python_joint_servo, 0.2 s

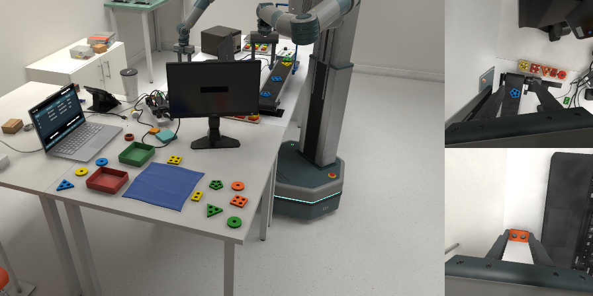R joints 69 64 -120 65 -75 42 -44, 497 -659 13, 0 0 -100, -65 76 0, 52. L joints 81 30 -94 134 -101 89 -14, 407 92 277, 0 0 -100, 88 -47 0, 78. Torso joints 833. Base. Camera 1422 1578 970, -40 -74 -54, -88 47 0
right.servo_j([1.209, 1.117, -2.098, 1.130, -1.304, 0.737, -0.772])
right.gripper.move(0.052)
left.servo_j([1.421, 0.531, -1.639, 2.335, -1.768, 1.556, -0.252])
left.gripper.move(0.078)
torso.move(0.833)
base.move(0.000, 0.000, 0.000)

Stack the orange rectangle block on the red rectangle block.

right.servo_j([1.264, 1.152, -2.109, 1.192, -1.350, 0.767, -0.730])
right.gripper.move(0.041)
left.servo_j([1.422, 0.531, -1.639, 2.337, -1.769, 1.557, -0.252])
